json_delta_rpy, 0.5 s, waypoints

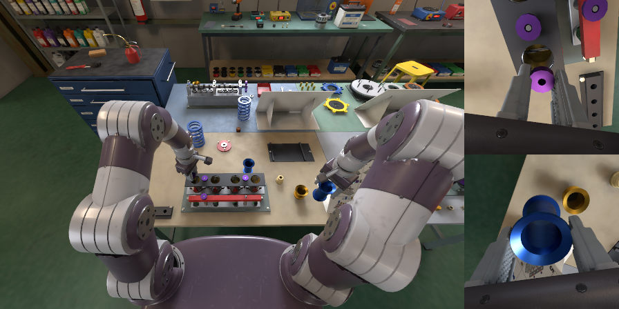R 329 -353 1004, 0 0 -100, 81 58 0, 61. L 424 173 941, 0 1 -100, -92 39 0, 26. Base. Head 0 52. Camera 17 -1 1607, 61 0 -79, 0 -100 0

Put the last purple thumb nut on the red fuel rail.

{"right": {"position": {"x": -0.1, "y": -0.2, "z": 0.3}, "grip": 0.54}, "left": {"position": {"x": -45.3, "y": -139.6, "z": -0.2}, "rotation": {"roll": -0.8, "pitch": 0.0, "yaw": 34.2}, "grip": 0.00}, "base": {"forward": 0.0, "left": 0.1, "turn_left": 0.0}, "head": {"pan": 0.1, "tilt": 0.0}}
